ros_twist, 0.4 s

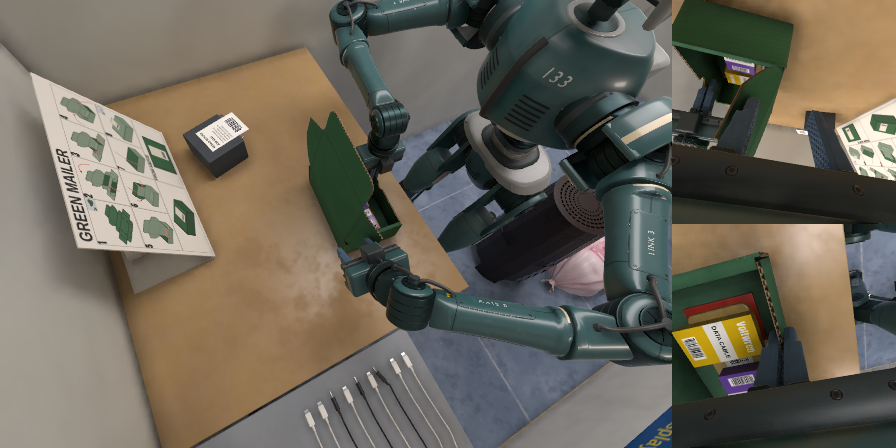R 371 -40 59, -1 0 -100, -100 0 1, 3. L 522 158 156, 0 -70 -71, 100 0 1, 50. Base. Camera 683 326 766, -22 -35 -91, -92 39 7

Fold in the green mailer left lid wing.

right_twist: {linear: {x: 0.000, y: 0.000, z: 0.000}, angular: {x: 0.00, y: 0.00, z: 0.00}}
right_gripper: {position: 0.000}
left_twist: {linear: {x: -0.018, y: -0.088, z: 0.025}, angular: {x: 0.00, y: -0.01, z: 0.01}}
left_gripper: {position: 0.050}
cmd_vel: {linear: {x: 0.000, y: 0.000}, angular: {z: 0.000}}
